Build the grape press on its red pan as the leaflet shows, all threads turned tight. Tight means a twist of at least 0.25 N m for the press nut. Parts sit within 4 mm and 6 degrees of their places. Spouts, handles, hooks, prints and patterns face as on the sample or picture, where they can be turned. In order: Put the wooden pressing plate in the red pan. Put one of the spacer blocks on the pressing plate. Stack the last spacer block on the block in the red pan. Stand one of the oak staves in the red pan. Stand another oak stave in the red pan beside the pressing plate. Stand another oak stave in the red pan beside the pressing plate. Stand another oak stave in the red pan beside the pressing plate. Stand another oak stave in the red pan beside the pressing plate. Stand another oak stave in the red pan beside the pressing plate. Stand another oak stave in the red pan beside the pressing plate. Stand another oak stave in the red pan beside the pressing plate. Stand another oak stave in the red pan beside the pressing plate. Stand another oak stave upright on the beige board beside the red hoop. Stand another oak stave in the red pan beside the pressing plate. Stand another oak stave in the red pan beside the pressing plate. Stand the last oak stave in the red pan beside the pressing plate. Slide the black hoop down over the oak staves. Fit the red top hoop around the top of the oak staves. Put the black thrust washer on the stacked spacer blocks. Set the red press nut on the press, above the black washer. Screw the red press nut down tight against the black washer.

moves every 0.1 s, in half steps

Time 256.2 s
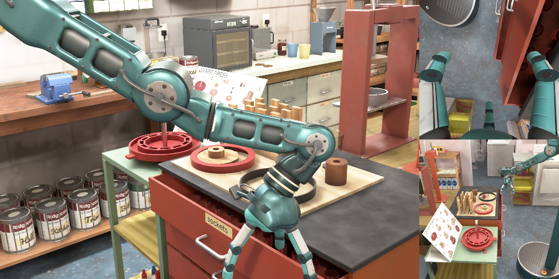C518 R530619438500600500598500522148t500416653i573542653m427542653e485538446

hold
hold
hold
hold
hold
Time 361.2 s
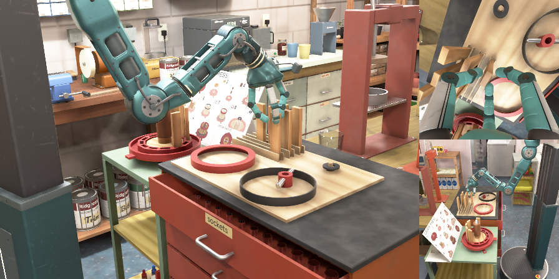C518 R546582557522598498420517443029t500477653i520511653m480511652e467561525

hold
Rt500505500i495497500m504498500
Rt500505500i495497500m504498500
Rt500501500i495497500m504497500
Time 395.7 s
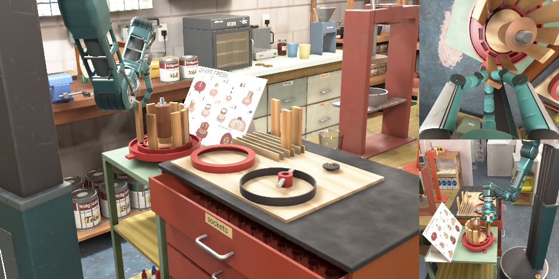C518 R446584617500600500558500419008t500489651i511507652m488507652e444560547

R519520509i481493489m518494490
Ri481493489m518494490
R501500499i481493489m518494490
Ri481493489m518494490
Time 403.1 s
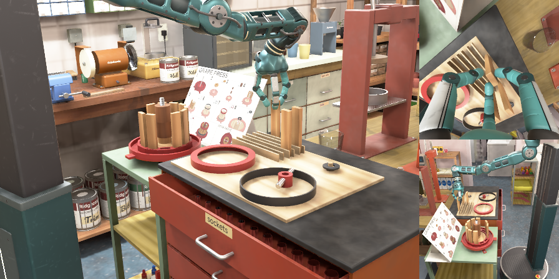C518 R552581593508600504587495451025t500479653i518510653m481511653e506514550

Rt500505500i495497500m505497500
Rt500505500i495497500m505497500
Rt500505500i499500500m502499500
Rt500504498i494496497m505497497
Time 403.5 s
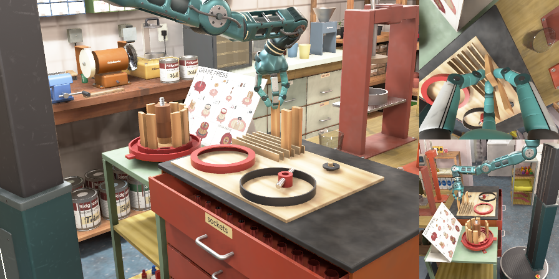C518 R552581593508600504587495451017t500485653i516509654m485508653e506514550

Rt500507495i487492492m511494493
R500498500t500511493i481489488m516491490
R500484500t500510495m513493493
R500468500501500499500i483490490m512493493
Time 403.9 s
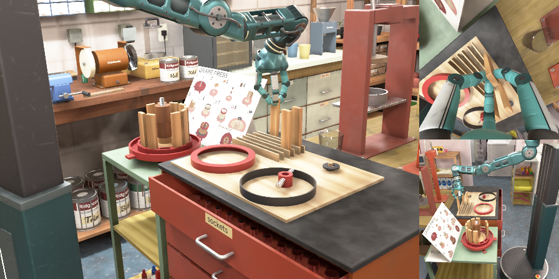C518 R552579594508600505587495451010t500489650i516509653m490506650e505515550

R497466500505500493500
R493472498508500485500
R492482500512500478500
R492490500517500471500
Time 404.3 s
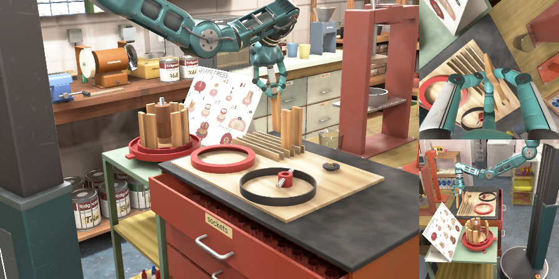C518 R551574594520597512586488451009t500490650i516509653m491505650e499528547

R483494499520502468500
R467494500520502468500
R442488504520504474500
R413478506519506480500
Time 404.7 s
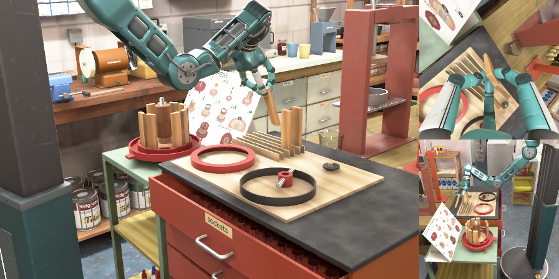C518 R544573594538589523582478447009t500490650i516509653m491505650e485546541

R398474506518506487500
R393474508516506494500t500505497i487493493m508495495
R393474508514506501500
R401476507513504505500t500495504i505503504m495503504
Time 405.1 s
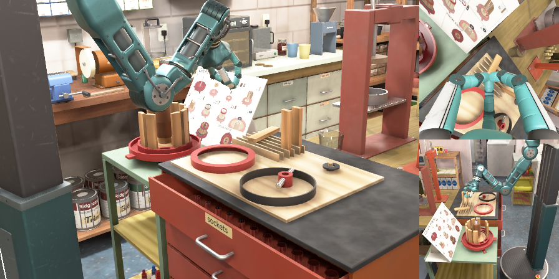C518 R519566596545583533578482440000t500492649i507504649m494503648e469557536

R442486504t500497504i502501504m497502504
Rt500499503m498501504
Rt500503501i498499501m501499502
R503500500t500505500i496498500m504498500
